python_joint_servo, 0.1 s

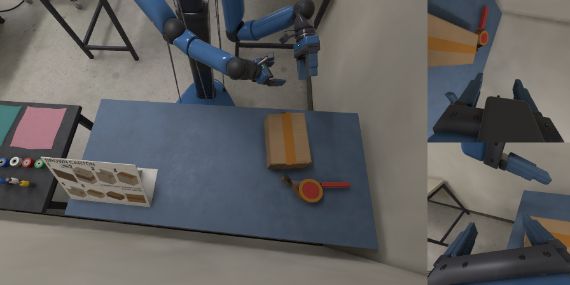R joints -56 40 58 51 -71 114, 322 428 322, -38 75 -54, 89 45 0, 94. L joints 66 0 132 46 -86 57, 392 524 407, 86 18 -47, 44 17 88, 65. Torso joints 826. Base. Camera 922 262 1067, -34 -9 -94, -9 99 -6
right.servo_j([-0.973, 0.697, 1.010, 0.892, -1.235, 1.986])
right.gripper.move(0.094)
left.servo_j([1.155, -0.004, 2.303, 0.802, -1.501, 0.996])
left.gripper.move(0.065)
torso.move(0.826)
base.move(0.000, 0.000, 0.000)

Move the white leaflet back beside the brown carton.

right.servo_j([-0.971, 0.690, 1.026, 0.892, -1.241, 1.990])
left.servo_j([1.152, -0.007, 2.312, 0.800, -1.503, 0.999])
base.move(0.000, 0.002, -0.001)
